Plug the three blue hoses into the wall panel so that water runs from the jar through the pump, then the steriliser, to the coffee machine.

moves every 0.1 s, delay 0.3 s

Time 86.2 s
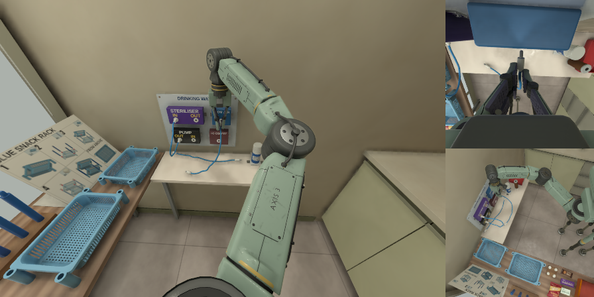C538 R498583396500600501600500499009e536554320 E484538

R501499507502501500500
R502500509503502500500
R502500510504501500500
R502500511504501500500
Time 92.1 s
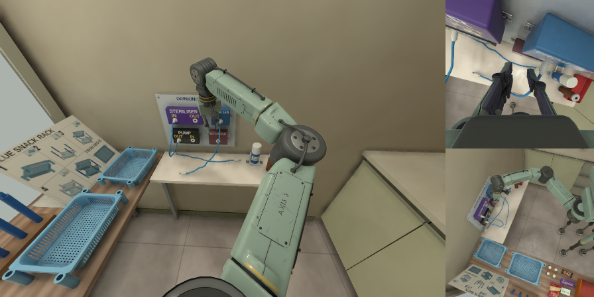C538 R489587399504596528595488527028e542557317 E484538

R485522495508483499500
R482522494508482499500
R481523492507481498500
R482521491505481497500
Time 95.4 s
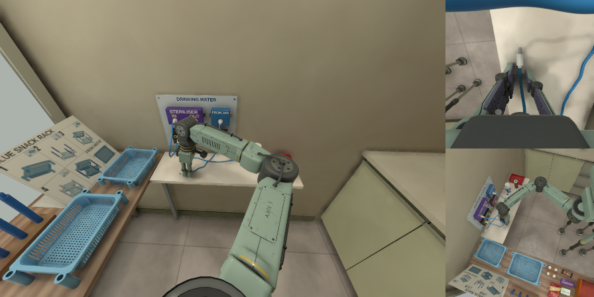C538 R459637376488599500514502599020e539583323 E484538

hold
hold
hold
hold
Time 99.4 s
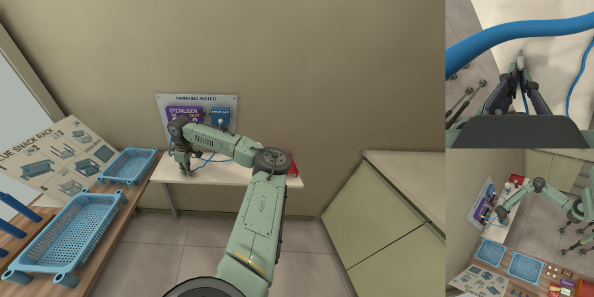C538 R458636377497600501529500596009e534578326 E484538

hold
R500496500
R500492500
R501487500501501500500
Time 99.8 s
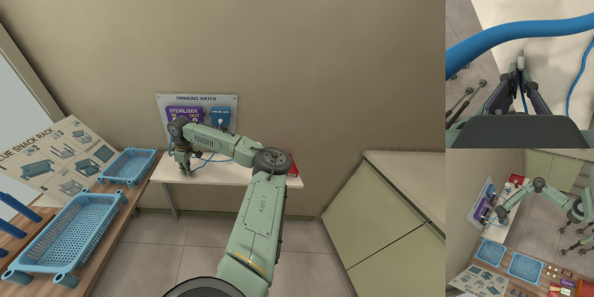C538 R458636377497600501529500596008e534578326 E484538

R503486501502502500500
R507489503505505502500
R510495504508509503500
R514499506510512505500
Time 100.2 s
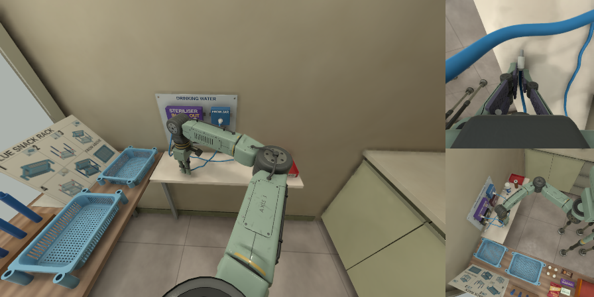C538 R458632377497600502530499595008e535577325 E484538

R514500507512512505500
R515498508512513506500e524501485
R513496509512514507500e522499485
R513494510511514507500e521501485
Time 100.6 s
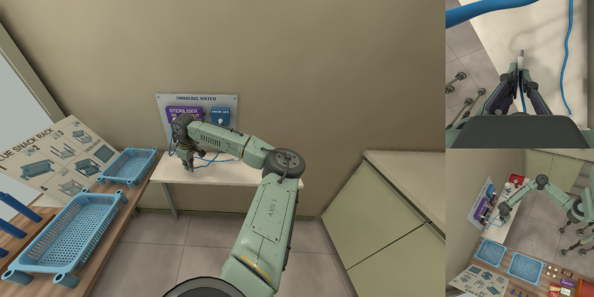C538 R463630379493599514543490590008e541577322 E484538

R512494510510514507500
R510491510509515508500
R507490510509516508500
R504488510507516508500
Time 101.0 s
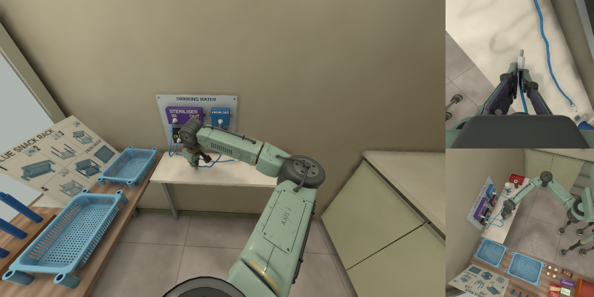C538 R469628383489593534563480575008e552578315 E484538

R502487510505516508500
R499486509502517509500
R496487508500518508500e493497506
R493487507498518507500e489493509
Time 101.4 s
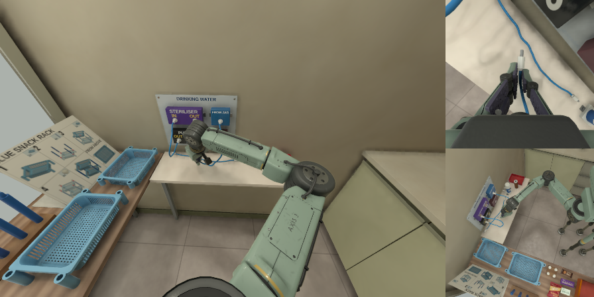C538 R471624387487588545578481559008e555580312 E484538

R491488505496518506500
R490489504494517505500
R488488503493517503500
R487490503491517502500
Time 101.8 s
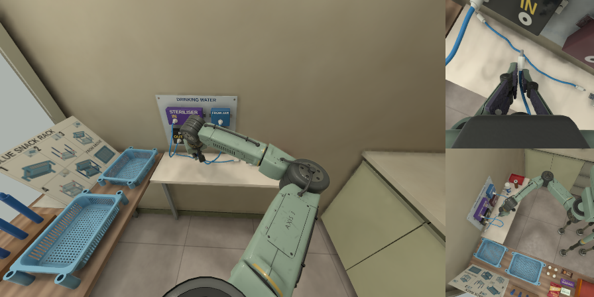C538 R468619390490588547594492534008e551579316 E484538

R486491503491516502500
R488493504492513501500
R490494504494511500500e479489510
R495498504497506500500
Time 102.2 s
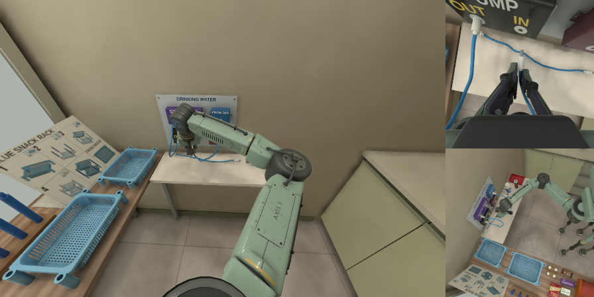C538 R463614391497593537599499511008e541576322 E484538

R498499503
R500500502
R500500501500500500500
hold
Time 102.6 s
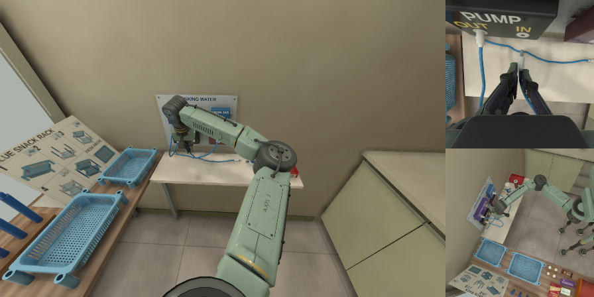C538 R461613393500595532600499501008e535573325 E484538

hold
R500500503
R500500506499499500500
R500500509
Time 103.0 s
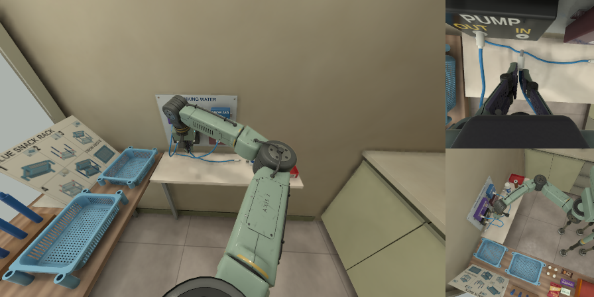C538 R461613393500595532600499501008e535573325 E484538

R500499510
R500499509
R501500508
R500500507
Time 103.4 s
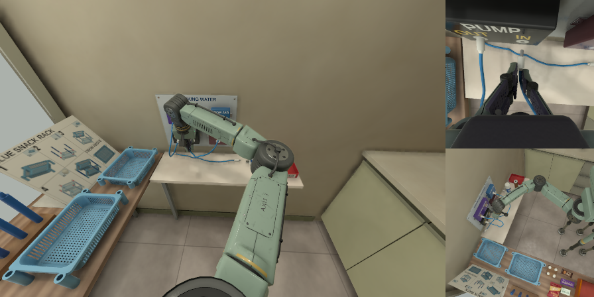C538 R461613396500595531600499502008e533573326 E484538

R501500507
R501500507501502500500
R502500509502505501500
R502500510
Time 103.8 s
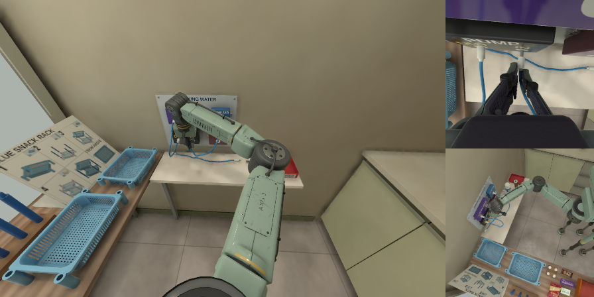C538 R461613399500595531600500502008e531573327 E484538

R504500511503502500500
R504500513
R504500514504501500500
R504500515
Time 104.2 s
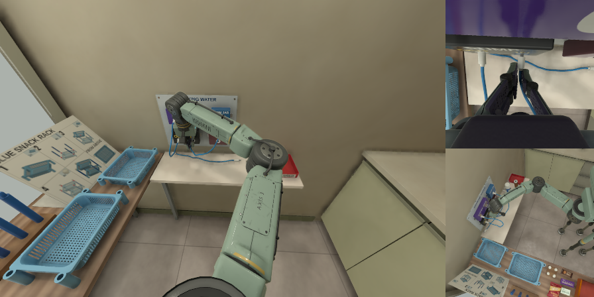C538 R461613401500595531600500499008e530573327 E484538

R504501515505502500500
hold
hold
R505500514
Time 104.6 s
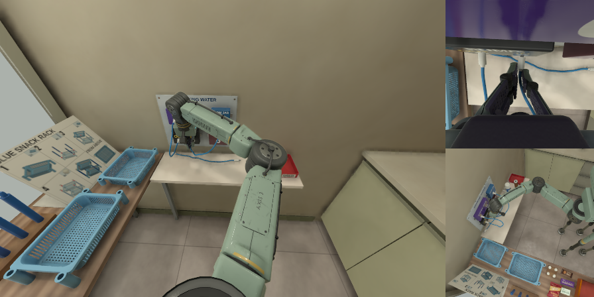C538 R461613402500595531600500499008e530574328 E484538

R506499515
hold
hold
hold
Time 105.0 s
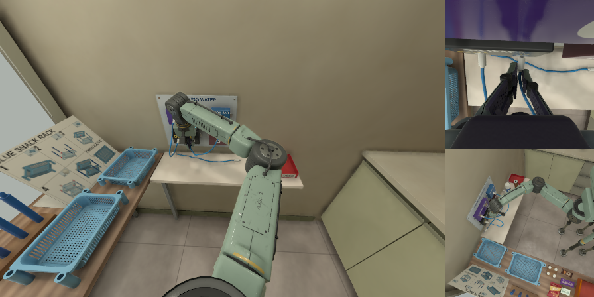C538 R461613402500595532600500499009e530573328 E484538

R504500508503501500500
R504500505502501500500
R503499501501501500500e502496499
R502499499500500500500
R502499498
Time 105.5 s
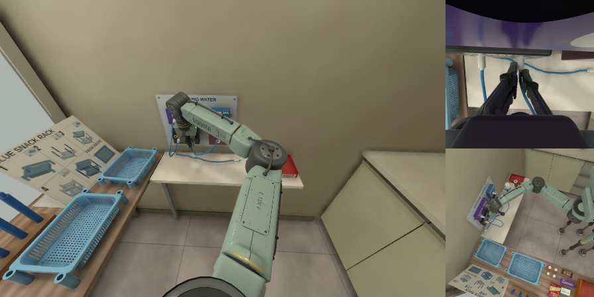C538 R461613402500595532600501499008e530574327 E484538

hold
hold
R500499500500500500500
hold
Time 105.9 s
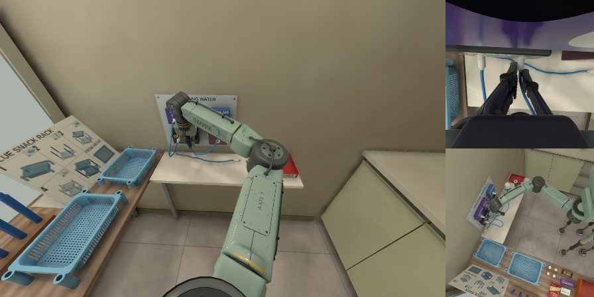C538 R461613402499595533600501500009e531573327 E484538

hold
hold
R500500499500500500511
hold
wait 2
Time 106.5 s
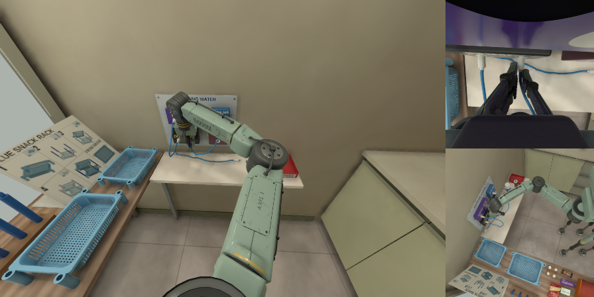C538 R461613402499595532600501500008e531573327 E484538

hold
R501497498
R501493495500501500500
R502485493
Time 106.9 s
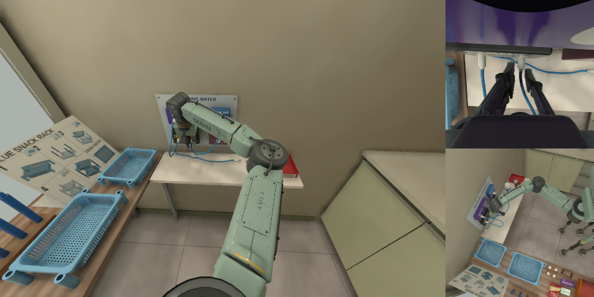C538 R461613402499595532600501500020e531573327 E484538

R503477492
R509467494498500500500
R515460497495500501500e500478496
R523456500493501501500e498474496
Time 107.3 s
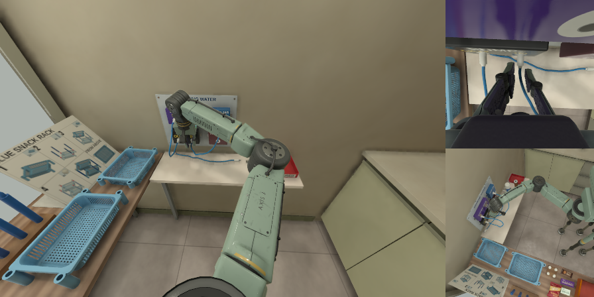C538 R461608400500595533600501499020e532570326 E484538

R528455500492501500500
R533458499491500499500
R537461499490500499500
R541469500491500499500
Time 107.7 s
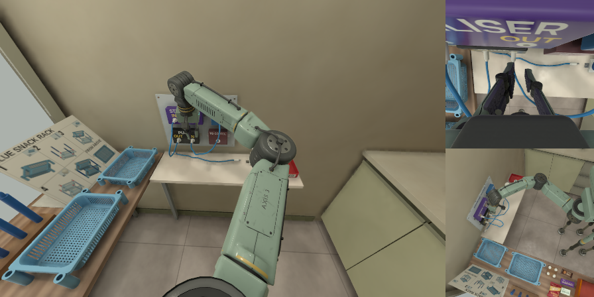C538 R467594399499596527600502498020e532563325 E484538

R545477501492500499500e501484494
R542490503494501499500e504490495
R534501505
R521506505499500499500
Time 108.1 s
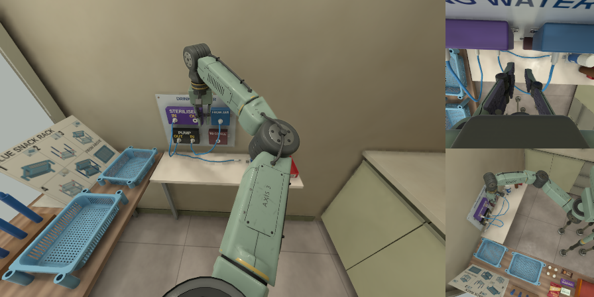C538 R485577399499599513600501498020e531554322 E484538

R509505503
R502502501
hold
hold
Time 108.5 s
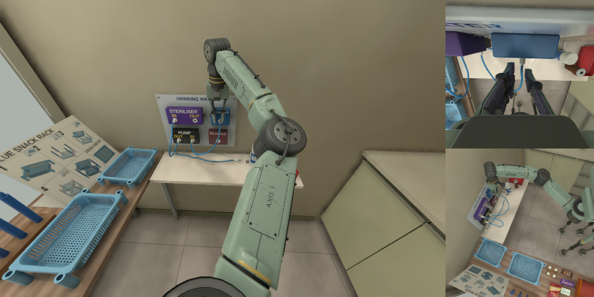C538 R496576400500600509600500498020e533554321 E484538

hold
R499503501
R499507501
R500511501e505501498
R500514501e506498496
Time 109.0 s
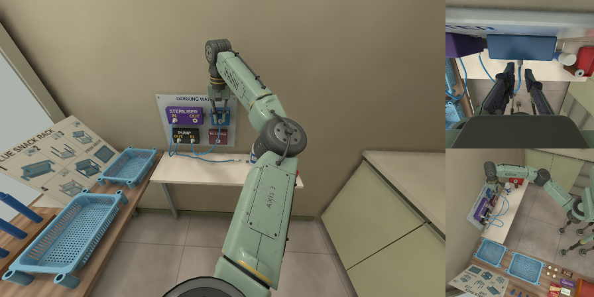C538 R497577400500600509600500498020e533554321 E484538

R500512501e505498497
R500509501
R500504500
hold
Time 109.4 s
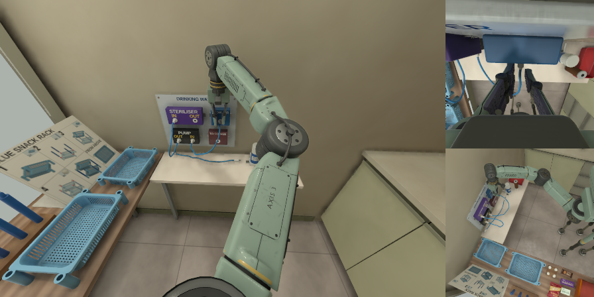C538 R497581401501600509600500498020e534554321 E484538

R500500500
R500500500500500500480
hold
hold
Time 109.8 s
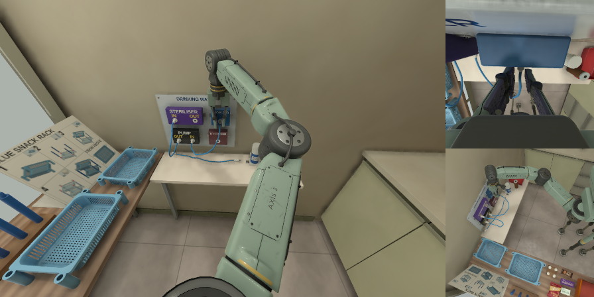C538 R497584401500600509600500498020e535555321 E484538

hold
hold
hold
hold
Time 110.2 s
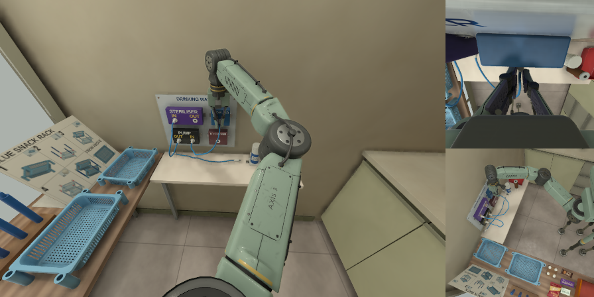C538 R497584401500600509600500498010e535555321 E484538

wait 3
R501500501
hold
hold
R502499503502501500500
R503499506504501500500
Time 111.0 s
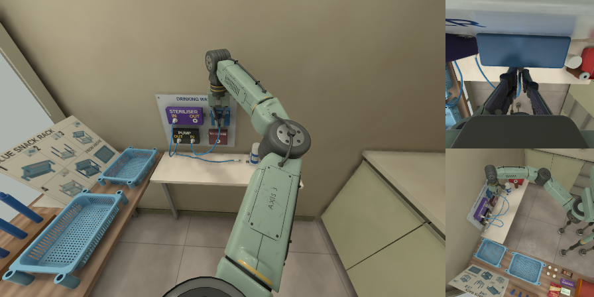C538 R497584401500600508600500498009e535555321 E484538

R503499508
R503499510
R503500510
hold
hold
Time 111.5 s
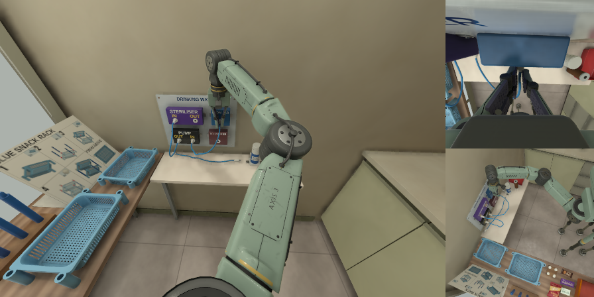C538 R497583401500600510600500498009e536555321 E484538

R502500507503501500500
R501500504502500500500
R501500501501500500500
R500500499500500500500
hold
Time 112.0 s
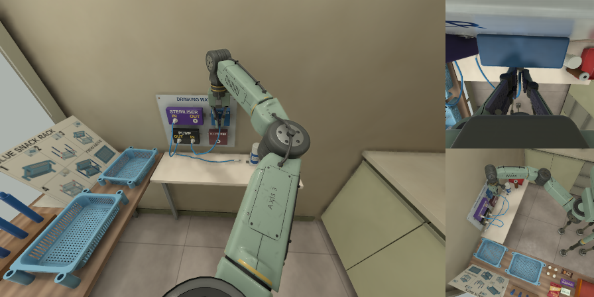C538 R497583401500600509600500498009e535555321 E484538

R501500499
hold
hold
R500500500
hold
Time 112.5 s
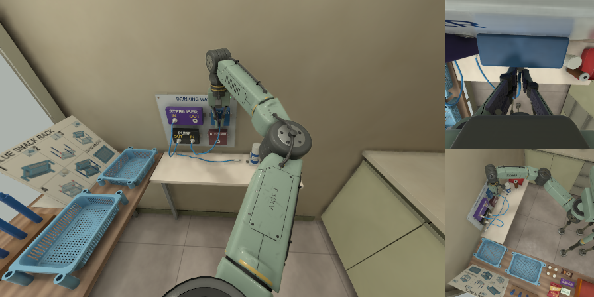C538 R497583401500600509600500499009e536555320 E484538

hold
hold
R500500499500500500511
hold
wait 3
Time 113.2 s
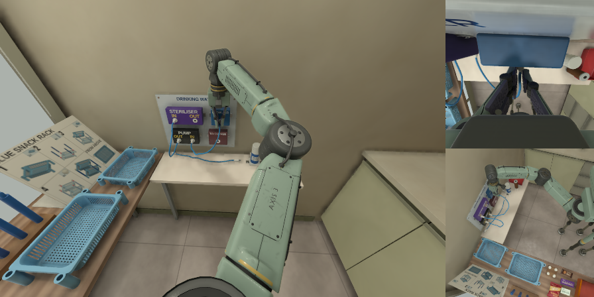C538 R497583401500600509600500499011e536555321 E484538

hold
R500498500
R500495498
R501490496500501500500
R502484495500502500500
R506483494502504500500
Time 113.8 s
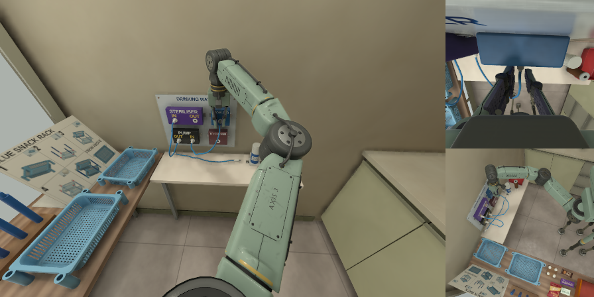C538 R497583401500600509600500499020e536555320 E484538

R512487493506507501500
R519495493509510501500
R523503494510513502500
R523510496511515503500e536508476
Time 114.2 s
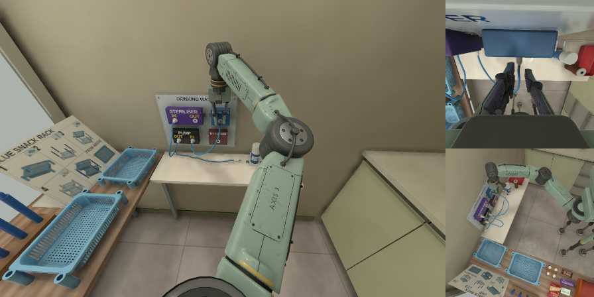C538 R498578399500600510600500496020e536553319 E484538

R523515497511516504500
R521517498511515504500
R518519500511515505500
R517521501510515506500
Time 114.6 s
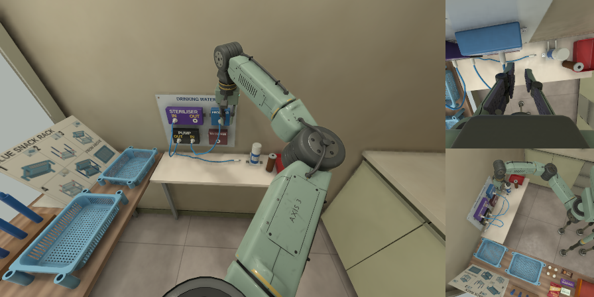C538 R507578396501597524598505478020e550555311 E484538

R516523501509516507500
R515524501508516507500
R513525502507516507500e515517486
R511526502505516508500
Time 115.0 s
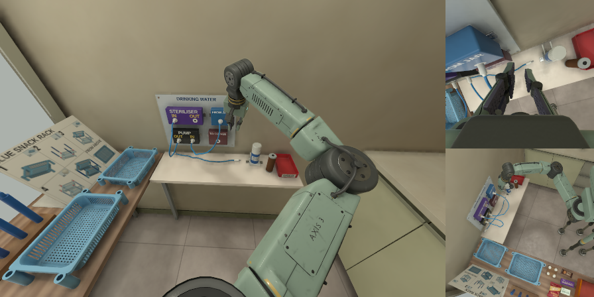C538 R514586396501592539590516459020e561562303 E484538

R510526502504517509500
R509526503502517510500
R507527503500517510500
R505528503498516509500
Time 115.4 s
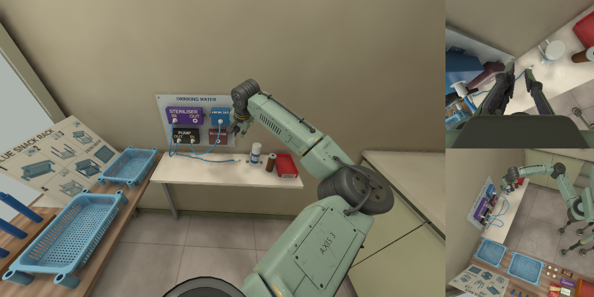C538 R520596397502588547576530442020e568570297 E484538

R504527503496516509500e498514504
R502527503495516509500e496510506
R500527502493516508500
R497527502492516507500
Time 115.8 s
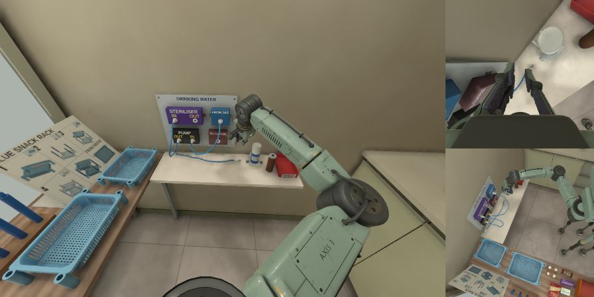C538 R523607398501588548555539426020e570579296 E484538

R494526502491516507500
R490525501491516507500
R486521501490515506500
R483517500490514505500e485502516
